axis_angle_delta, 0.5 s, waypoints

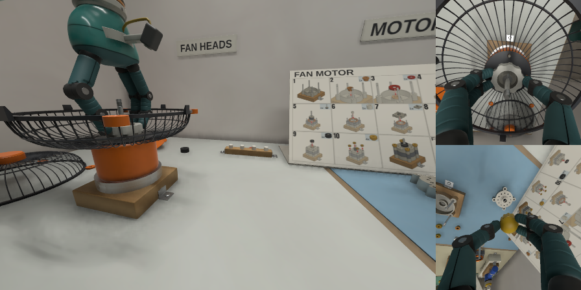R 486 -319 209, 31 -5 -95, 81 53 24, 23, tips 0 -21 146, 12 19 146, -12 20 146. L 384 242 134, 0 0 -100, -100 -4 0, 47, tips 0 32 145, 12 -32 147, -12 -33 147. Base. Head 15 16. Camera 189 24 163, 93 25 -27, 26 -97 0

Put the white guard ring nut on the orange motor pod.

right position: 0.0 0.0 0.0; gripper: 0.8; thumb: 0.0 1.6 -0.5; index: 0.0 -1.0 -0.4; middle: 0.0 -1.5 -0.5
left position: 0.0 0.1 -0.1; rotation: 0.00 0.00 -1.00 51.5; gripper: 3.2; thumb: 0.0 -1.6 -0.5; index: 0.0 1.4 -0.3; middle: 0.0 1.5 -0.3
base: 0.0 0.0 0.0
